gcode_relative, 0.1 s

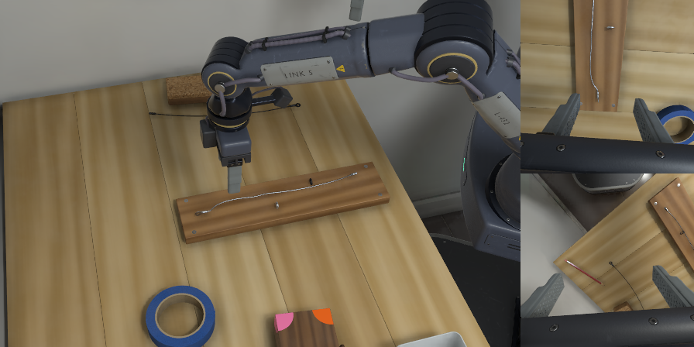R 444 -36 303, 0 0 -100, 0 100 0, 110. L 573 324 151, 1 0 -100, -54 84 0, 66. Camera 311 1008 979, 19 -63 -75, -95 -32 3

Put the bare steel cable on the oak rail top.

T2 G91 G1 X-1.5 Y-0.7 Z3.5
